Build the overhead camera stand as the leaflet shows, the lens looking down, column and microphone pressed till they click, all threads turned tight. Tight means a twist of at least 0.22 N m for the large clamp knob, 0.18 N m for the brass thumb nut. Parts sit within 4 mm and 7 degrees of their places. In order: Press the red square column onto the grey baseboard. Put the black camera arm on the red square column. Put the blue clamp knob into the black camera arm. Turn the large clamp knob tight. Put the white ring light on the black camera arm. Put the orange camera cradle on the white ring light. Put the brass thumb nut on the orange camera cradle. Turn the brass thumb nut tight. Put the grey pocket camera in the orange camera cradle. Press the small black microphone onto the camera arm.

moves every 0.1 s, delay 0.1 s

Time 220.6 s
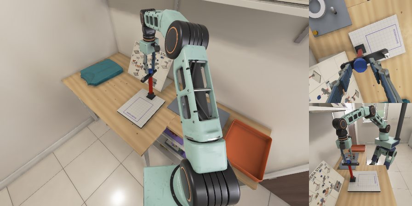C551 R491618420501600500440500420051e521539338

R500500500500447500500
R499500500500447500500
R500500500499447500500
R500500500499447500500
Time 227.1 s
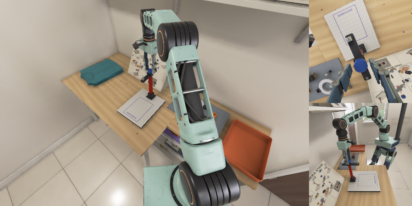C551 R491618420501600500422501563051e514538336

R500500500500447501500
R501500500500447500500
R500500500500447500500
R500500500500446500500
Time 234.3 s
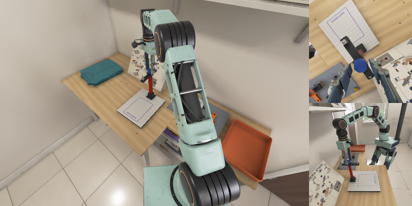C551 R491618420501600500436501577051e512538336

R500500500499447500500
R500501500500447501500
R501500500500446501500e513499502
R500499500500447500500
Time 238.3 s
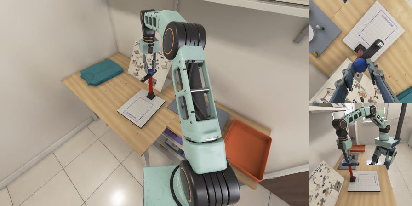C551 R491619420500600500404500473035e518539338

R500506500499553499500
R500506500499553500500
R500506500500553500500
R500506500500553499500
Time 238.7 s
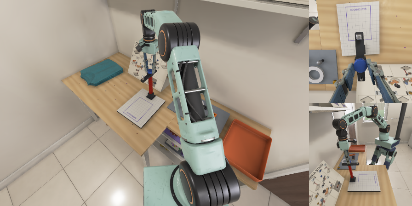C551 R491619420500600500414501551035e514538337

R500506500499553499500
R500506500499553500500
R500506500500554500500
R500505500500554500500
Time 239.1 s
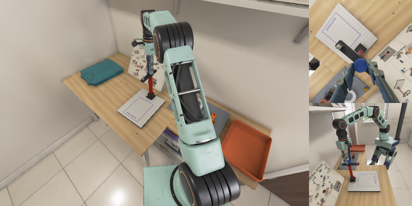C551 R491619420501600499476501597036e511539336

R500504500500554499500
R500503500499554499500
R499503500499555500500
R500502500500542500500
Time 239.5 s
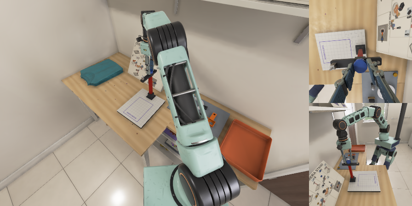C551 R491620420501600499553500585035e507539335

R500502500500520500500
R500502500500507500500
hold
hold
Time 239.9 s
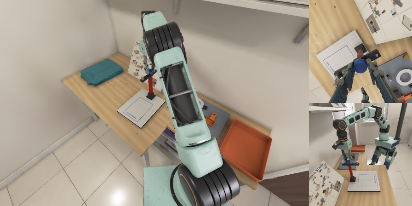C551 R491620420500600499581500559035e505540335

R500501500500501500490
R500500500500501500516
hold
hold
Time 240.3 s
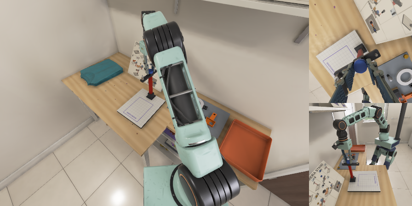C551 R491620420500600500581500559035e505539334

hold
hold
hold
R500491500
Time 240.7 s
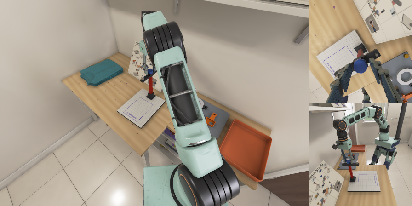C551 R491620420500600499582500558051e505539334

R500483499
R503486494499499499500
R507496489499498499493
R514507485499497499500
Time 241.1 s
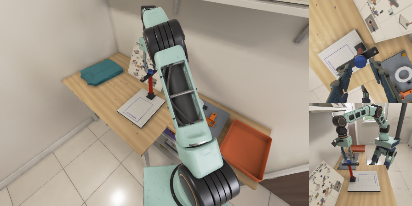C551 R492615418501600499581500559051e506538333

R522514481499497499500
R531521479498496499500
R538524478498495499500
R542525479498495499500
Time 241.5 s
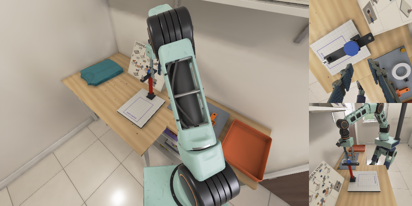C551 R503622410502600497577500563044e508530328

R544525480498495498500
R544524481498496498500
R546524482498496498500e518496501
R546523485498495498500
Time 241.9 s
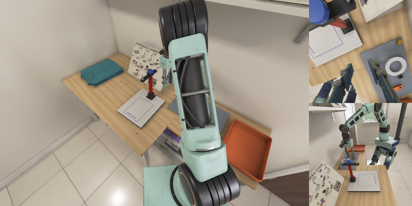C551 R522633401505600495573500569044e514526326

R546523486498495498500
R546523487498495498500
R548522487498495497500
R549522488498495497500
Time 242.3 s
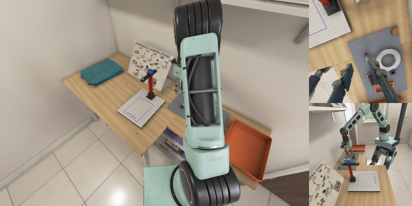C551 R543643396508599492567501574044e522526328

R548522490499495498500
R549522491499495498500
R548521493499495498500
R549521495499495497500
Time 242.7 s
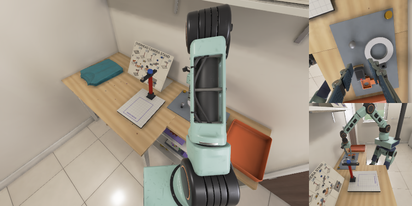C551 R564653391511599490561501579044e530530332

R550521497499495497500
R548521499499495498500
R545520502499495498500
R537518506499496498500
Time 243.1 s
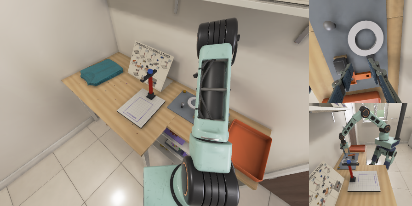C551 R585662391515598489555501583044e540537337

R527517508499497498500
R514517506500498498500
R505516503
R500509502
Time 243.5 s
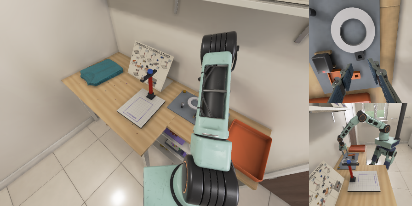C551 R595670393517598488552501586044e547547342

hold
R500500500
hold
R500502500
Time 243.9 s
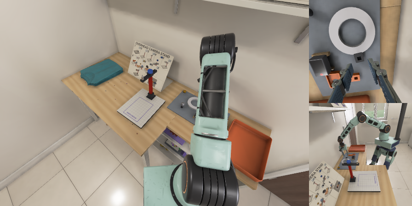C551 R595671394518598489552500586044e547548343

R498510500500502500500e503506502
R497520500499503500500
R499523500
R500520500
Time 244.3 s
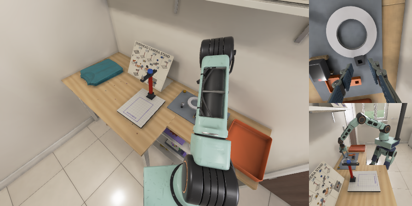C551 R594677394518598488554501584044e548551344

R500510500
R500503500
hold
R500500500501500500460
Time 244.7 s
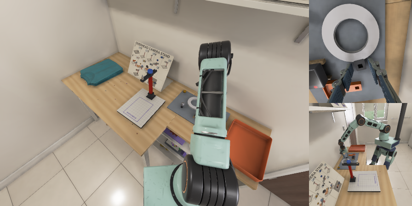C551 R594680394518598488554501584044e548554346

R500500500500500500460
R500500500500500500460
R500500500500500500467
hold
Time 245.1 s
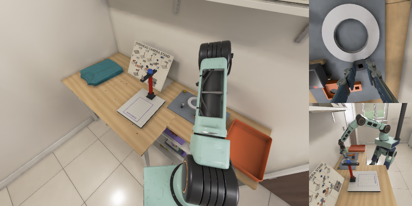C551 R594680394518598488554501584027e548554346

hold
hold
hold
R500488499500499500500
R498474497500497500500
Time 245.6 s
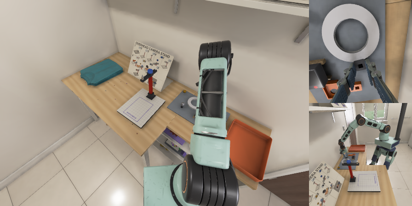C551 R594680394518598488554501584027e548554346

R493464490500493500500
R487461482500489500500
R480459479500487500500
R473459479499486500500
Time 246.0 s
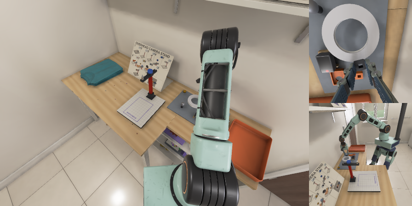C551 R591667389519598491545500589027e544541339

R468461481499485500500
R464463484499485500500
R461465487499485501500
R458467490499485501500
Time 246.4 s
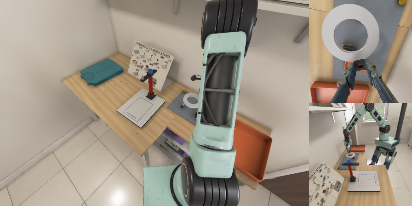C551 R578650381521598496524499597027e536523325

R456469493499485501500
R456470496499486500500
R454471498499486500500
R453474501499485500500
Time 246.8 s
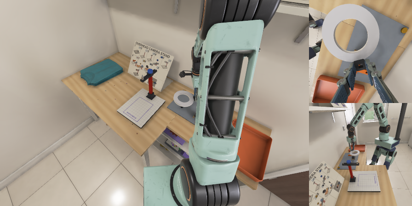C551 R560636377521598500501499600027e528512310

R452475503499485501500
R452476506499486501500
R452478508499486501500
R452480511500485500500
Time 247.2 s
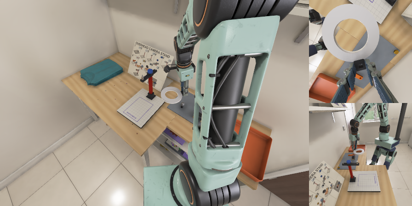C551 R539624378521598504479500598027e524508302

R453481513500485500500
R453481516500485501500
R453483519500485501500e493504509
R454485522500485501500
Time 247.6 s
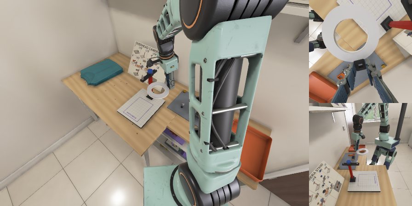C551 R518615384520598509457501590027e520508300

R455487526500486501500
R457488529500486501500
R461490534500485500500
R466493537501485500500
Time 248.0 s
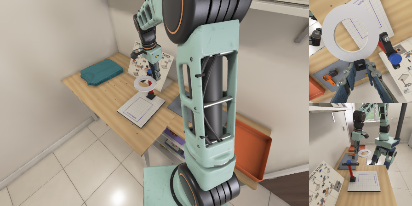C551 R498609395517598512439501579027e515513308

R474498537501487501500
R484502532501490501500
R494508522501493501500
R499511512501496501500
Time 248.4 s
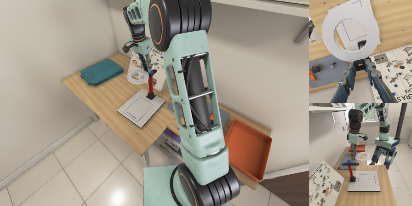C551 R486608410514598515425501566027e510522320

R500508505
hold
hold
hold
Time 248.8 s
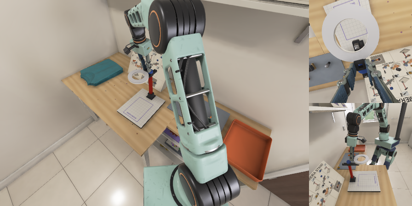C551 R486612413513598516422500563027e510524322

R493500491500500499500
R485501483
R484501482500499499500
R488502487
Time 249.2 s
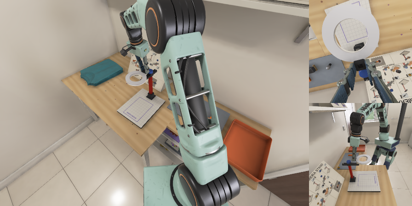C551 R482612408514598517422500563027e508523320

R493503492
R495504495
R498508498
R499512499
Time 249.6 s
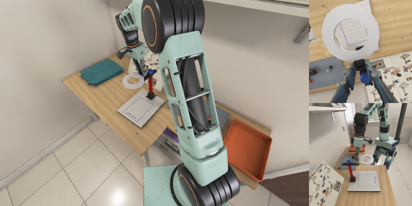C551 R479613405514598516422501562027e507521318

R500513500
R500510500
R501506500
hold
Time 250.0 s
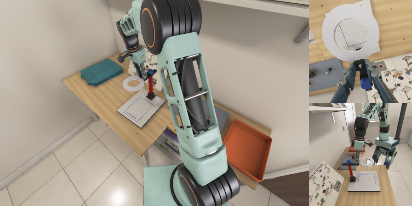C551 R479618405514598516422501562027e506522319

hold
R501505500
R501509500
R501510500
R501507500
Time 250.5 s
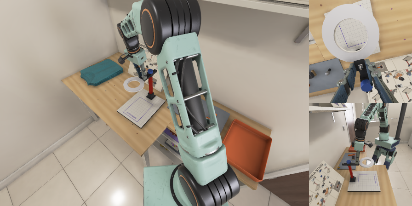C551 R479620405514598516422501562027e506523319

R501504500
hold
hold
R500501501
R500500500500500500513
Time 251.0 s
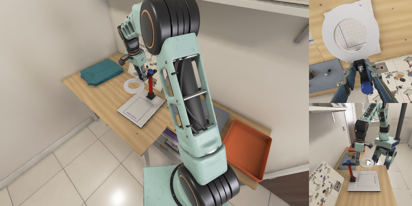C551 R479622405514598516422501562027e506523320

R500499500
R500499500
hold
R500498500
